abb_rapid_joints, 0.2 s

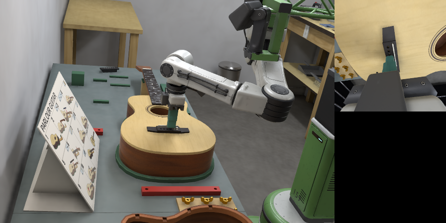R joints -82 81 87 117 -84 -98 -35, 670 149 1002, -1 0 -100, 0 -100 0, 0. Torso joints 445. Base. Camera 969 1391 1624, -20 -89 -41, -98 16 12
MoveAbsJ [-82.0,80.8,86.6,117.4,-83.5,-97.6,-34.7], vmax, fine, tool0;
g_MoveTo 0.0;
Set_torso [444.6];
Set_base [0.0,0.0,0.0];

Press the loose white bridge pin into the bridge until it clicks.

MoveAbsJ [-81.8,81.1,86.0,117.8,-84.0,-97.9,-35.2], vmax, fine, tool0;
